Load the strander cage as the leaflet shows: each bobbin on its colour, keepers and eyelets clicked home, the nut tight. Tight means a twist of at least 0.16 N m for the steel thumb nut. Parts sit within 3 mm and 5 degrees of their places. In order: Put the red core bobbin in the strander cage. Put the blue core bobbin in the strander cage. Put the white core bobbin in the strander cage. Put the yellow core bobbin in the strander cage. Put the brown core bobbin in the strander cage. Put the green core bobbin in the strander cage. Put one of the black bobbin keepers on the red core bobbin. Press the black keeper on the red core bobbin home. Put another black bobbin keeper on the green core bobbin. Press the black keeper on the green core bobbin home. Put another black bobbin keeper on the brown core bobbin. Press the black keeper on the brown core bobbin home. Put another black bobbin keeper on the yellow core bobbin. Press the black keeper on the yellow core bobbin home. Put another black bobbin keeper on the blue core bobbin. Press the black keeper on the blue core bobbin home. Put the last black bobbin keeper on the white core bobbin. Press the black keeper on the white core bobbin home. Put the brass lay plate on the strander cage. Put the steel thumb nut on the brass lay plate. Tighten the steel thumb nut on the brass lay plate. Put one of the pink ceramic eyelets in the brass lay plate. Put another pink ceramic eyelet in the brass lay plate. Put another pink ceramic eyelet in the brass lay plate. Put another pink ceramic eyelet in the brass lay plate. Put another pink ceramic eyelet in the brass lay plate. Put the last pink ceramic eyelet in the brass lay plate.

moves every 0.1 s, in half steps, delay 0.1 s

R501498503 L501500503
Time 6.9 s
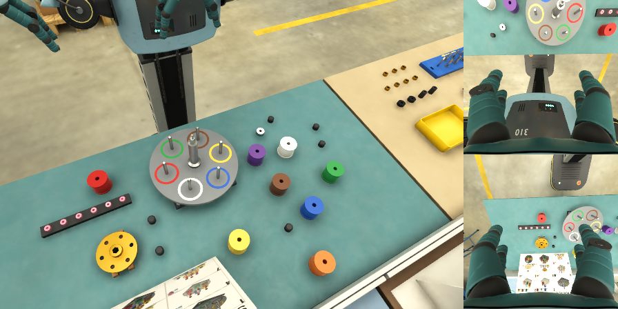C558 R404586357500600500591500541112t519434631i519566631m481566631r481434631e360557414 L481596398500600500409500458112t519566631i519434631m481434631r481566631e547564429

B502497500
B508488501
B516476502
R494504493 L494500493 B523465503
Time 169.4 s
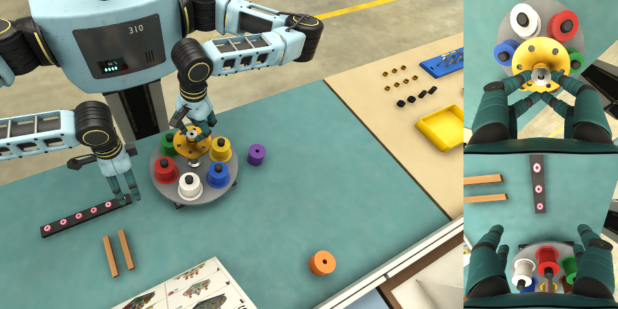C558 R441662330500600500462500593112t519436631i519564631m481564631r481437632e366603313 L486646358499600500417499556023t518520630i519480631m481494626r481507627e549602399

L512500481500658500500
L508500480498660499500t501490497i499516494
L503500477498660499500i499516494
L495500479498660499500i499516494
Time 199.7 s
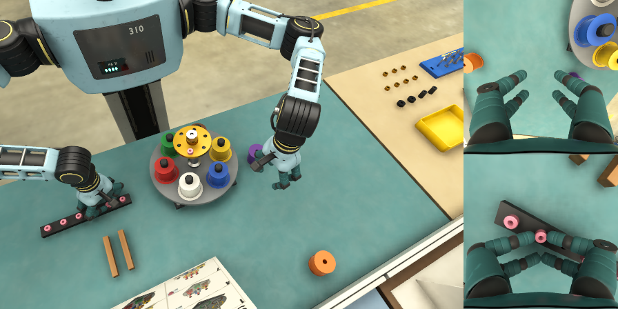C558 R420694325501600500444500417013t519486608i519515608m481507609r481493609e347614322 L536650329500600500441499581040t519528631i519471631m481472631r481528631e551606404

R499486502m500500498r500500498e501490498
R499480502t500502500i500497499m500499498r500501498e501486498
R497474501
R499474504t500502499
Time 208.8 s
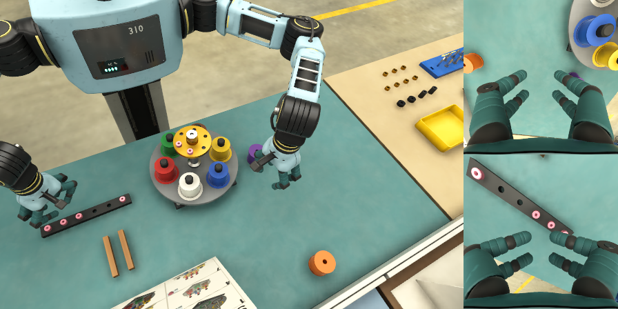C558 R396677313501600501451501413022t519481609i519519609m481519609r481481609e326608341 L536650329499600500441499581040t519528631i519471631m481472631r481528631e551606404

R436550472497512501500
R465534486
hold
hold
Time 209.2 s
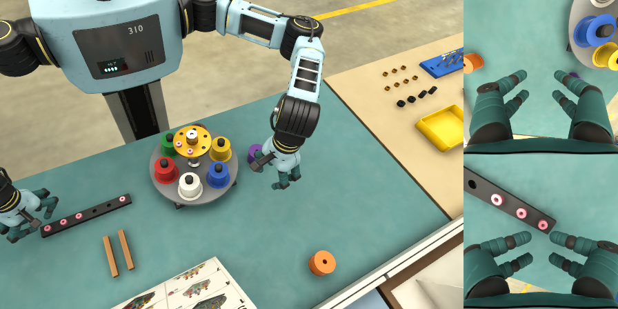C558 R384685308501600500445501417022t519481609i519519609m481519609r481481609e322608348 L536650329500600500441500581040t519528631i519471631m481472631r481528631e551606404

hold
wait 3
R501498503
R503498503
hold
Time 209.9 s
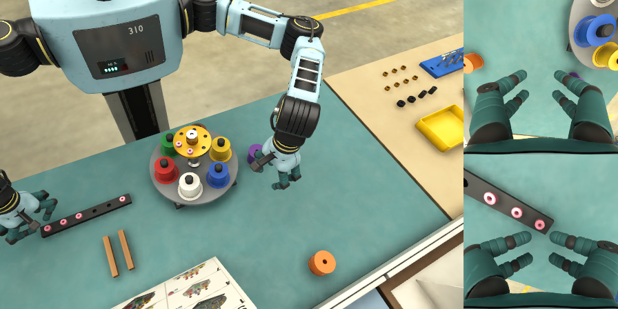C558 R383686307501600500444500417022t519481609i519519609m481519609r481481609e322608348 L536650329500600500441499581040t519528631i519471631m481472631r481528631e551606404

hold
hold
R504514501
R504528501501502503500
R504540501
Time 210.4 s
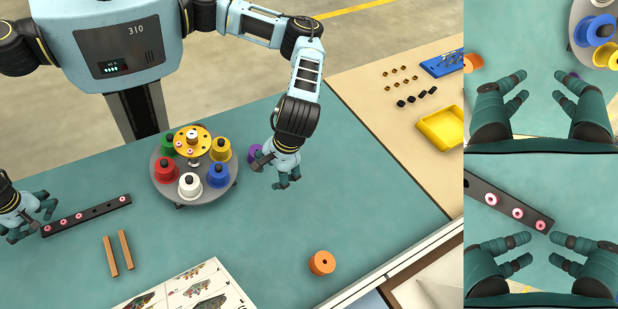C558 R384686307501600500445500417022t519481609i519519609m481519609r481481609e322608347 L536650329500600500441500581040t519528631i519471631m481472631r481528631e551606404

R502542501
R501534503
R501524503498500499500
R500514504
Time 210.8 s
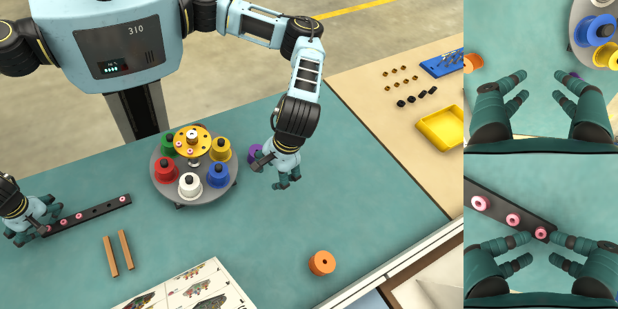C558 R384692307499600501444500417022t519481609i519519609m481519609r481481609e324609344 L536650329500600500441499581040t519528631i519471631m481472631r481528631e551606404

hold
R499504502
hold
Rt500498501i500501501
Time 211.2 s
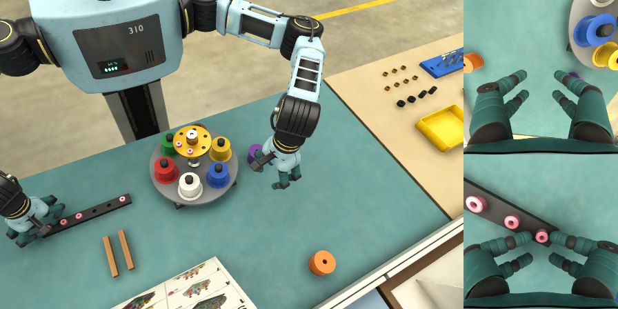C558 R384694307500600500444500417021t519481608i519519608m481519609r481481609e324609344 L536650329500600500441500581040t519528631i519471631m481472631r481528631e551606404

Rt500504501i500496501m500495500r500505500
hold
Ri500496500r500505500
Rt500504500i500496500m500495500r500505500
Rt500500501i500500501m500495500r500505500
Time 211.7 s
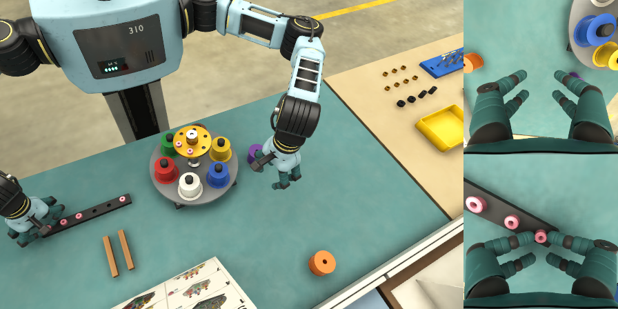C558 R384694307500600500444500417014t519485608i519515608m481515609r481485609e324609344 L536650329500600500441499581040t519528631i519471631m481472631r481528631e551606404

Rr500505500
Rm500495500r500505500
Rm500495500r500505500
R499500502m500495500r500505500
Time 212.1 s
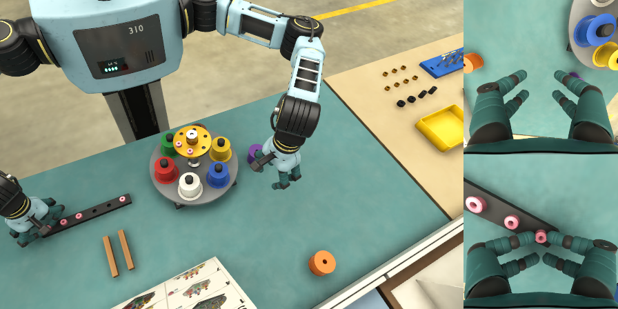C558 R384694307500600500444500417013t519486608i519515609m481509609r481491609e324609344 L536650329500600500441500581040t519528631i519471631m481472631r481528631e551606404

R499494502m500497500r500502500
R499486502t500501500i500498499m500500499r500501499
R499478502
R499474502t500502499i500497499m500499499
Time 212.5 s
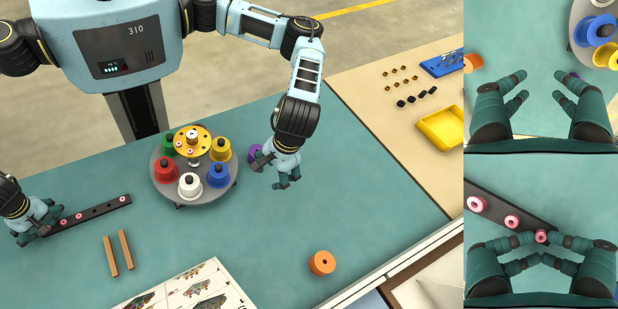C558 R384693307500600500444500417013t519486609i519515609m481507609r481493609e324609344 L536650329500600500441499581040t519528631i519471631m481472631r481528631e551606404

R499472504r500501499
R501474503
R501482503m500499499
hold
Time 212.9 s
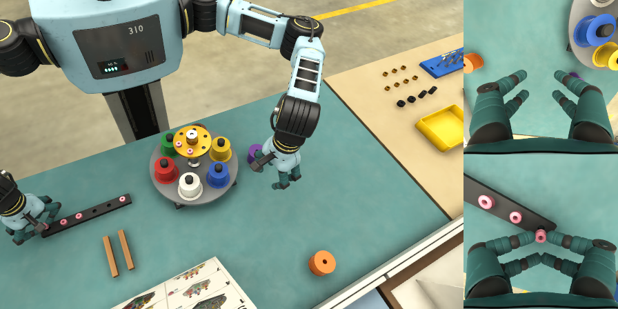C558 R384689307500600500444500417012t519486609i519515609m481507609r481493609e323608346 L536650329500600500441500581040t519528631i519471631m481472631r481528631e551606404

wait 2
R499498502
hold
R503496503
R515490510
R533480520500502500500
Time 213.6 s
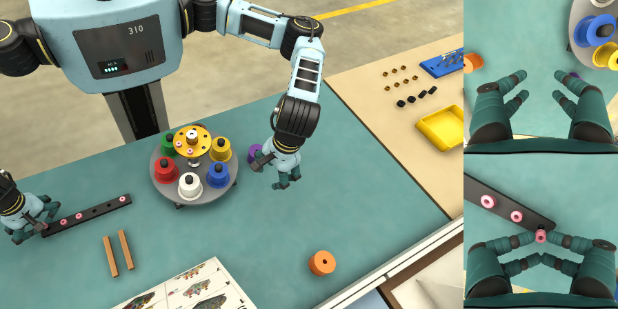C558 R384688307500600500444500417012t519486609i519515609m481507608r481493609e323608346 L536650329500600500441499581040t519528631i519471631m481472631r481528631e551606404

R561464535500504500500
R583452550500504500500
R601442559500506500500e541494439
R608438564e555490427
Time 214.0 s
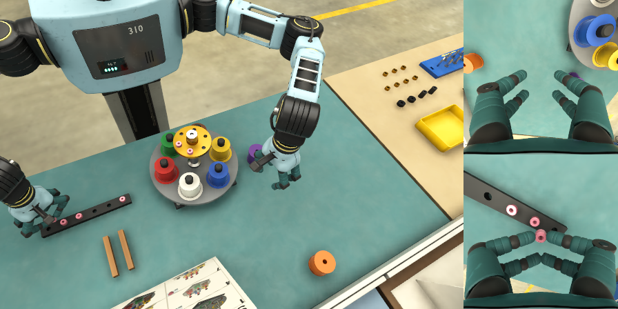C558 R392684312500600500443500418012t519486609i519514609m481507608r481493609e325608342 L536650329500600500441500581040t519528631i519471631m481472631r481528631e551606404

R611434568500506500500e570486420
R610434569500506500500e581482416
R609432571501506498500e596478420
R608430571503506499500e604474423
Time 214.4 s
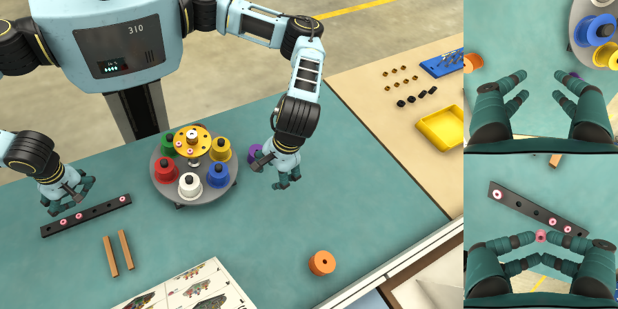C558 R410673322499600499440499420012t519486609i519514609m481507608r481493609e335607330 L536650329500600500441499581040t519528631i519471631m481472631r481528631e551605404

R607430572503506499500e619468429
R607430572503506499500
R608432575501506498500
R609436578501506498500
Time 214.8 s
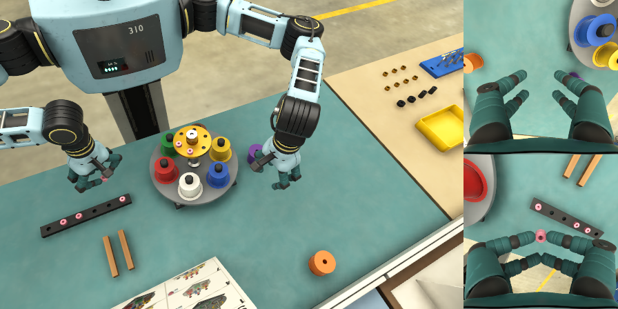C558 R427662332499600500437499422012t519486609i519514609m481507608r481493609e353602318 L536650329500600500441500581040t519528631i519471631m481472631r481528631e551605404

R613442579501506498500
R615448580503506499500
R618456581503506499500
R618464581501506498500
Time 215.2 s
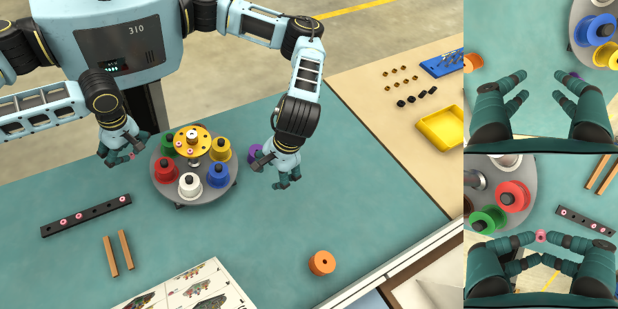C558 R445653344499600499435499424012t519486609i519514609m481507608r481493609e376596312 L536650329500600500441500581040t519528631i519471631m481472631r481528631e551605404

R616474582501506498500e645474525
R611482578501506496500
R589494563501506496500
R564502545
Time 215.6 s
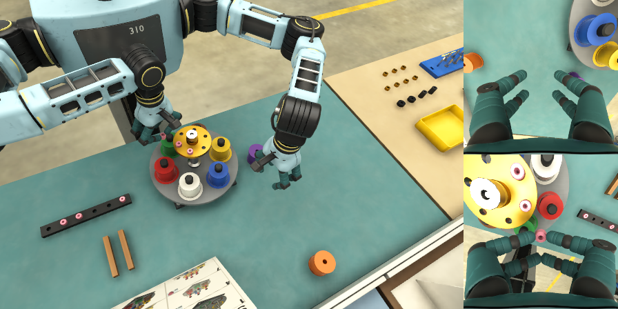C558 R464648357499600499432499427012t519486609i519514609m481507608r481493609e400592315 L536650329500600500441499581040t519528631i519471631m481472631r481528631e551606404

R537506526
R516504513
hold
hold
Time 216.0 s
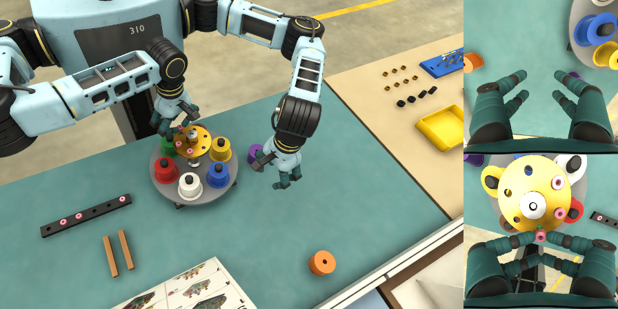C558 R472649362499600500431499428012t519486609i519514609m481507608r481493609e410592319 L536650329499600500441499581040t519528631i519471631m481472631r481528631e551606404

hold
hold
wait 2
R494500498
hold
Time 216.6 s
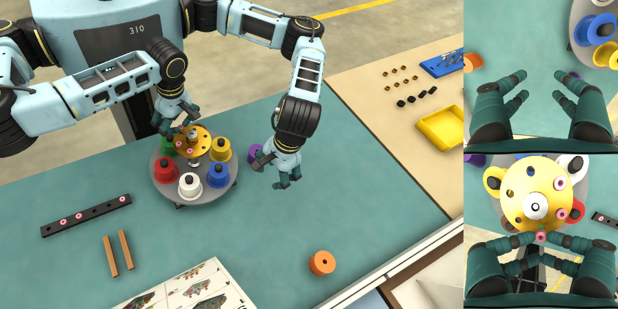C558 R473649362500600500431500428012t519486609i519514609m481507608r481493609e410592319 L536650329499600500441499581040t519528631i519471631m481472631r481528631e551606404

R496500500
hold
hold
R497508503
R497516503
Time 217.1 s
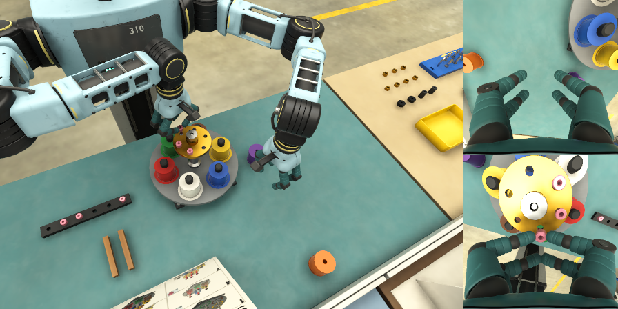C558 R472649362500600500431500428012t519486609i519514609m481507608r481493609e409592319 L536650329499600500441499581040t519528631i519471631m481472631r481528631e551606404

R497520503
R497520503
R497518503500500500500
R497516501
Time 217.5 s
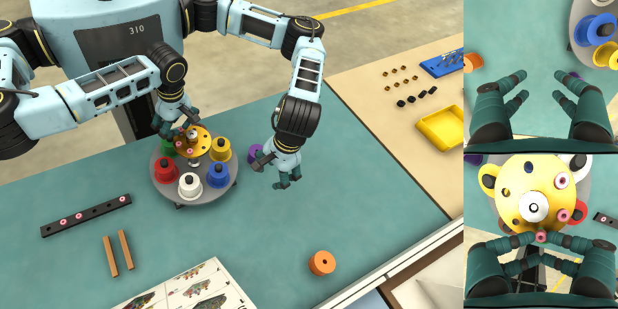C558 R472652363500600500431500428012t519486609i519514609m481507608r481493609e410593318 L536650329499600500441499581040t519528631i519471631m481472631r481528631e551606404

R497514501
R497512501
hold
hold
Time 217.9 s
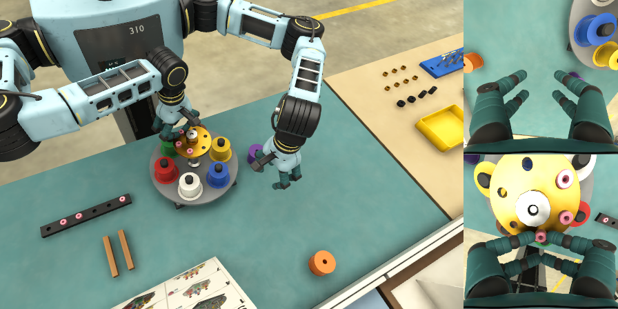C558 R472654363500600500431500428012t519486609i519514609m481507608r481493609e410594318 L536650329499600500441499581040t519528631i519471631m481472631r481528631e551606404

hold
hold
hold
R496504500t500502499i500497498m500498499r500502498
R496506500i500496497r500503498
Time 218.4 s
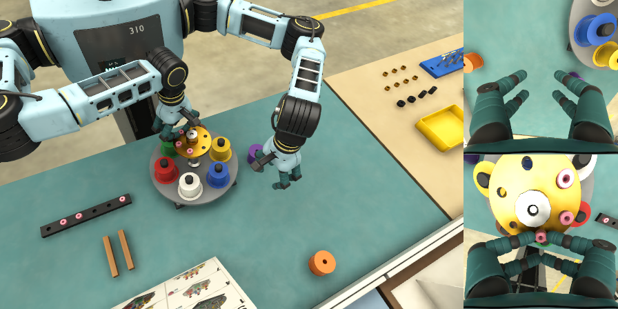C558 R472655363500600500431500428012t519486609i519514609m481507608r481493609e410594318 L536650329499600500441499581040t519528631i519471631m481472631r481528631e551606404

R497506501m500497498
Rt500503499i500496498m500497498r500503498
R497500501i500495497m500496497r500504497
R497496501t500504498i500494497m500495497
R496492500i500493496m500495496r500505496
R495488502m500495496
